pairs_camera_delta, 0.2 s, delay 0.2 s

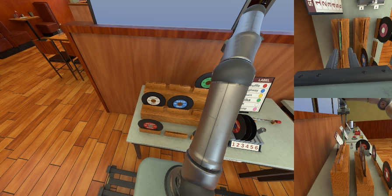R 444 -194 584, 0 67 74, -12 73 -67, 24. Base. Camera 727, 0 -67 -74

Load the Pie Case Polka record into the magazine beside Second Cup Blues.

position x=-10 y=+6 z=+26 rotation rx=+0.4 ry=+1.2 rz=+1.3 grip=+1
